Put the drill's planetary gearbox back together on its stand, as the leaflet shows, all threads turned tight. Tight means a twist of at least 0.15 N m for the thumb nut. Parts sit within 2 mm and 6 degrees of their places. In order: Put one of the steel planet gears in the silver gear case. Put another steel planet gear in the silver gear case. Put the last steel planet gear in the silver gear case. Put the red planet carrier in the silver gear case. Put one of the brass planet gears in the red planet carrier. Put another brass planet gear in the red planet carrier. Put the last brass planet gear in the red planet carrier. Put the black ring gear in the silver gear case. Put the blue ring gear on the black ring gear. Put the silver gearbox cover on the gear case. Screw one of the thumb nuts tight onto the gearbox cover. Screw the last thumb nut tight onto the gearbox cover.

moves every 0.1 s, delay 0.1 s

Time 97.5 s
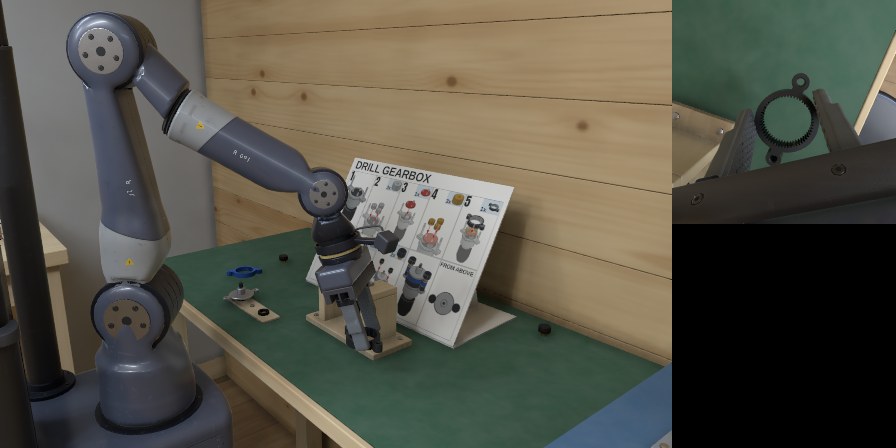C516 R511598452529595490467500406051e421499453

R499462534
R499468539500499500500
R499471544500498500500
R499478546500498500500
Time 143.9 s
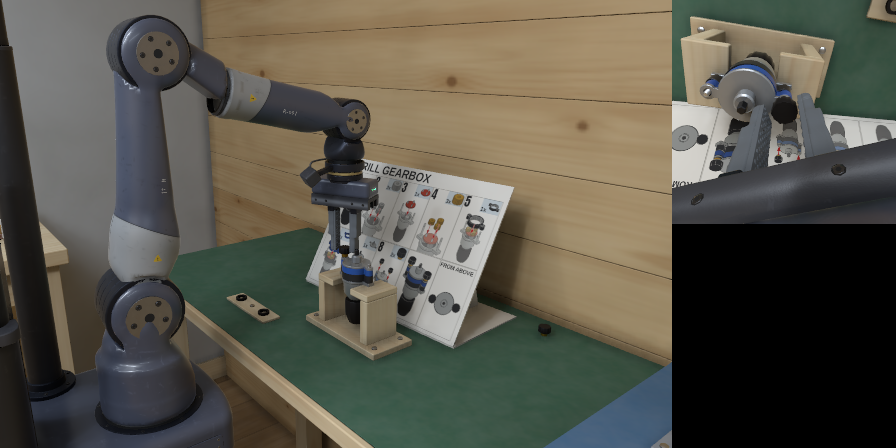C516 R503585502500600500403500526026e435500460

R500499499500444500500
R500499499500445500500
R500500500500444499500
R500500500500445499500
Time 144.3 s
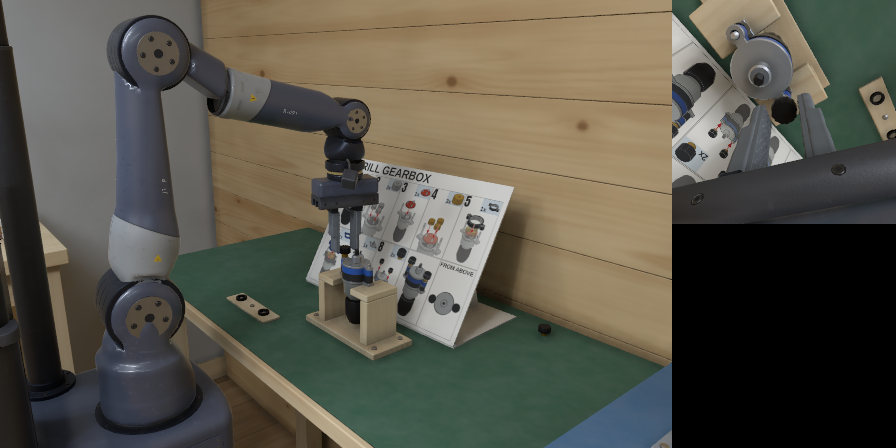C516 R503585502500600500416500445026e435500460

R499499499500445500500
R500499499500445500500
R500500500500445500500
R500500500500445500500
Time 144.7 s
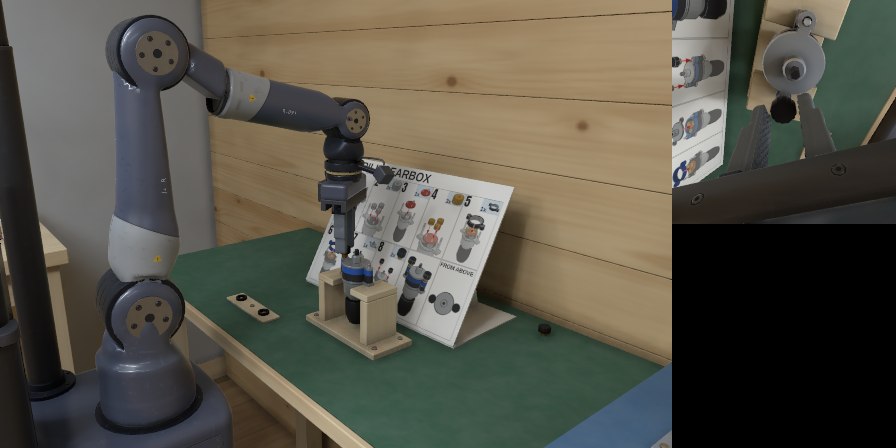C516 R503585502500600500485500401026e435500460

R500500499500452500474
R500500499500490500500
R500500500500533500500
R500500499500552500500
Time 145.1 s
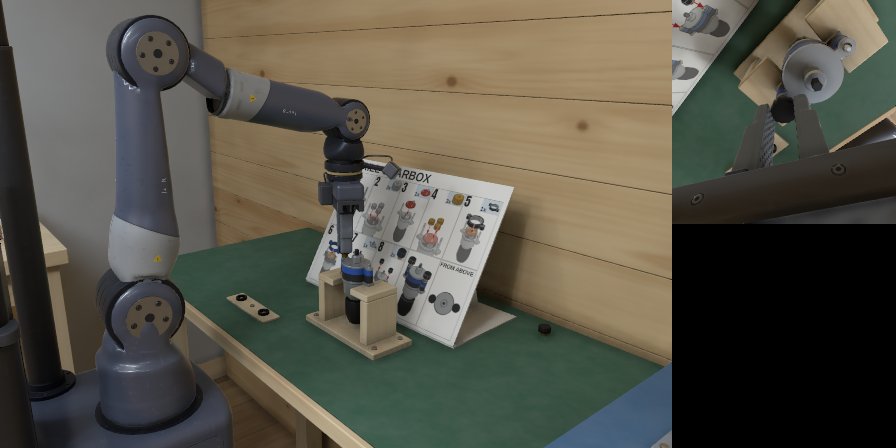C516 R503585502500600500501500400019e435500460

R500500499500556500500
R500500499500556500500
R500500499500556500500
R500499499500556500500
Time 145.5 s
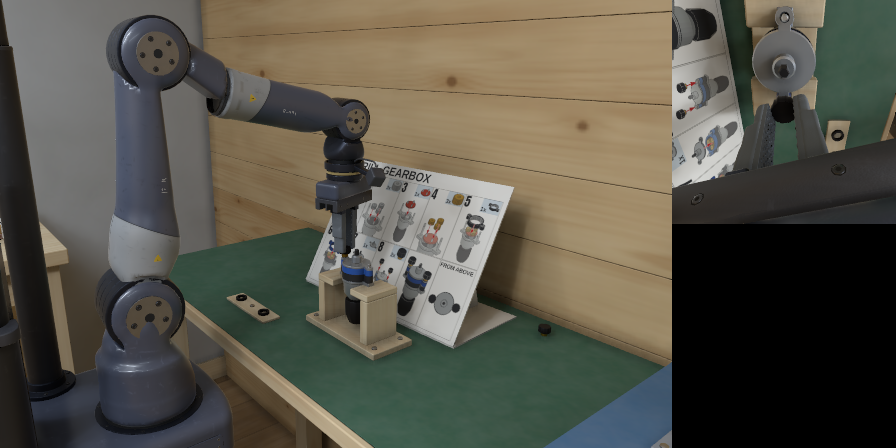C516 R503585502500600500434500425019e435500460

R500499499500556500500
R500499499500556500500
R500499499500556500500
R500499499500555500500
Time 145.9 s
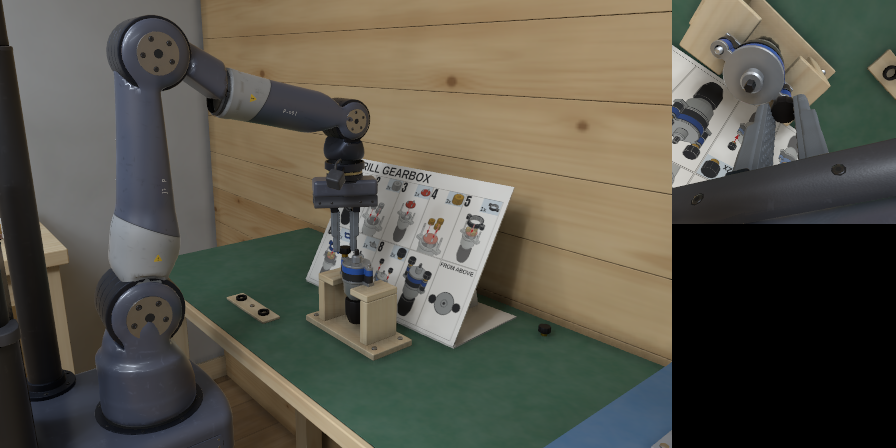C516 R503585502500600500400500500019e435500460

R499499499500555500500
R499499499500556500500
R499499499500556500500
R499499499500556500500
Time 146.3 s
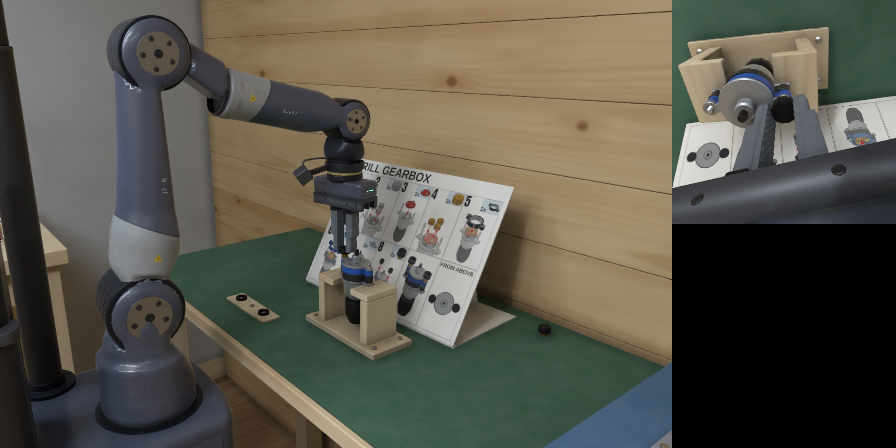C516 R503585502500600500440500580019e435500460

R499499499500556500500
R499499499500556500500
R499499499500555500500
R499499499500556500500
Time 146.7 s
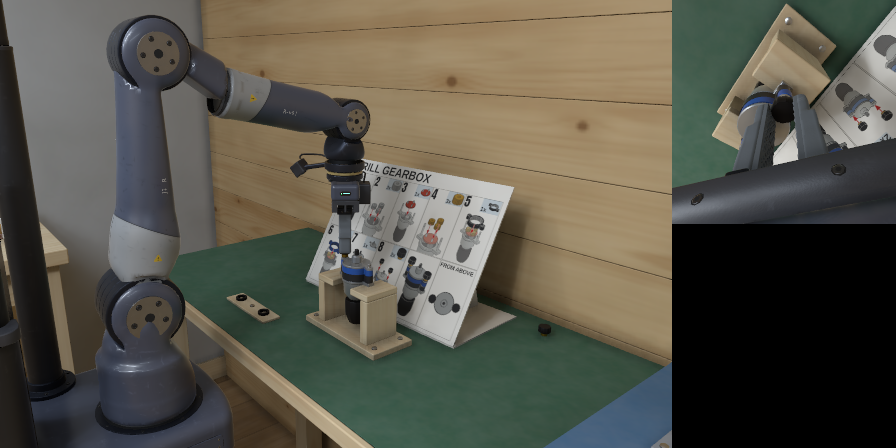C516 R503585502500600500519500598019e435500460

R499499499500556500500
R500499499500555500500
R500499500500556500500
R500499500500556500500
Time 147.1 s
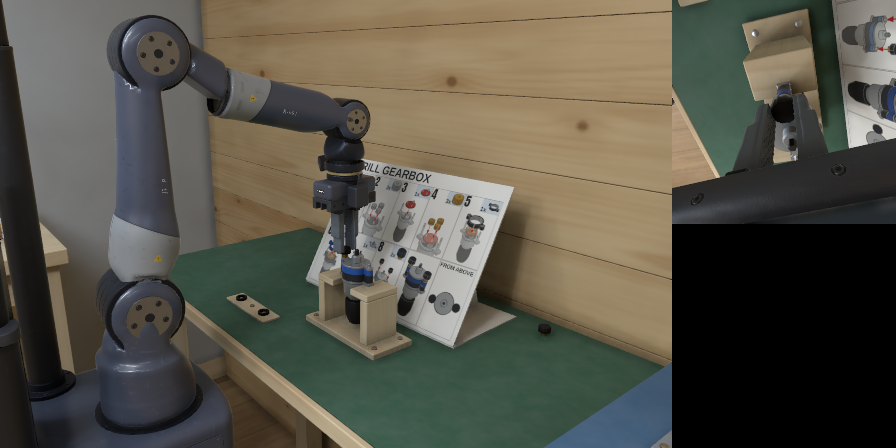C516 R503585502500600500586500551019e435500460

R500499500500556500500
R500499500500555500500
R500499499500556500500
R500499499500555500500
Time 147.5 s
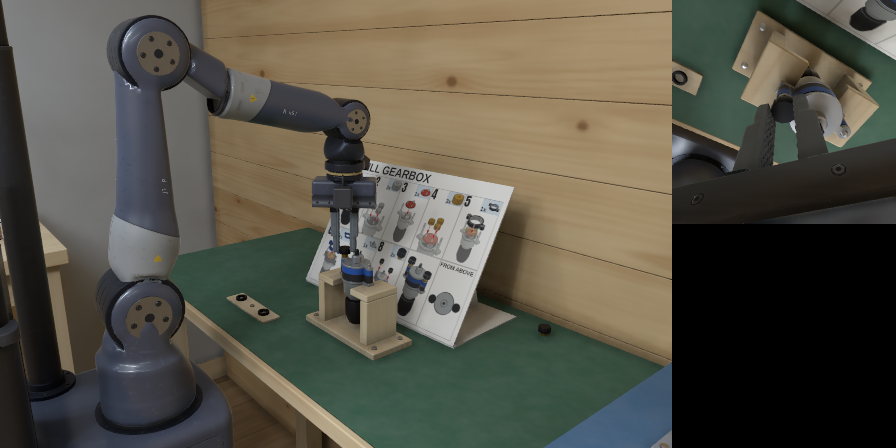C516 R503585502500600500595500470019e435500460

R500499499500552500500
R500499499500533500500
R500499499500512500500
hold
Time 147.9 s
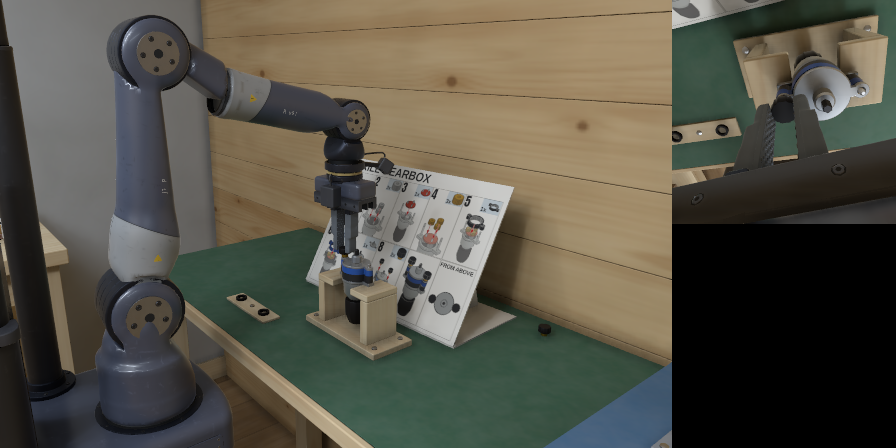C516 R503585502500600500569500428019e435500460

hold
R500499499500499500510
R500499499500495500507
R500499499500477500500
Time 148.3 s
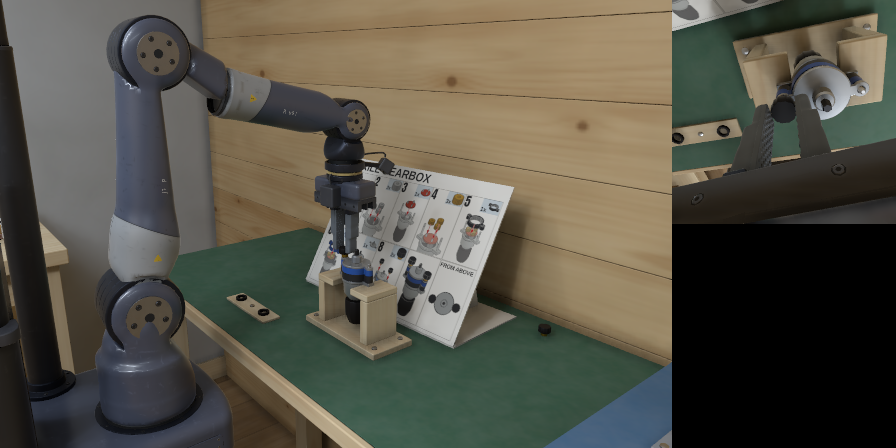C516 R503585502500600500571500430029e435500460

R500500500500456500500
R500500500500446500500
R500500500500445500500
R500499499501444500500
